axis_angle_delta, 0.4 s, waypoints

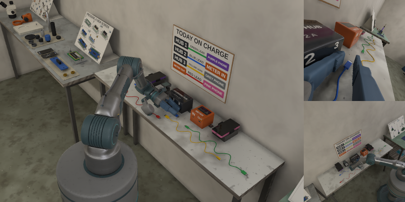R 537 339 881, 49 -80 -34, -83 -55 11, 27. Base. Camera -144 -932 2024, 31 74 -59, 93 -38 1

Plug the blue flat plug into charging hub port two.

position: 0.2 0.2 -0.5; rotation: -0.03 -0.02 1.00 0.5; gripper: 2.9
